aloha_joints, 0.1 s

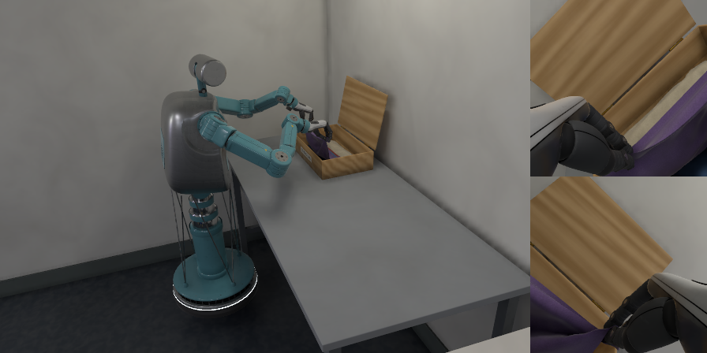R joints 63 34 -57 111 6 -75 62, 629 -145 176, 50 0 -87, 87 0 50, 0, tips 14 42 124, 21 50 125, 2 46 125. L joints 72 21 -53 93 29 -87 48, 629 105 163, 11 -1 -99, -99 3 -11, 0, tips 15 -40 125, 21 -51 126, 2 -49 125. Torso joints 260. Base. Camera -161 -1946 963, 22 87 -44, 95 -29 -8
[1.260, 0.372, -0.927, 1.623, 0.511, -1.525, 0.846, 0.00, 0.015, -0.040, 0.125, 0.021, -0.051, 0.126, 0.002, -0.049, 0.125, 1.108, 0.595, -1.000, 1.936, 0.113, -1.315, 1.080, 0.00, 0.014, 0.042, 0.124, 0.021, 0.050, 0.125, 0.002, 0.046, 0.125, 0.260, 0.000, 0.000, 0.000]

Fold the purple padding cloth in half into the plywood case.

[1.229, 0.382, -0.935, 1.647, 0.492, -1.514, 0.861, 0.00, 0.019, -0.073, 0.111, 0.019, -0.030, 0.116, 0.005, -0.039, 0.120, 1.081, 0.598, -1.009, 1.942, 0.096, -1.315, 1.086, 0.00, 0.019, 0.070, 0.110, 0.020, 0.033, 0.117, 0.005, 0.037, 0.120, 0.260, 0.000, 0.000, 0.000]
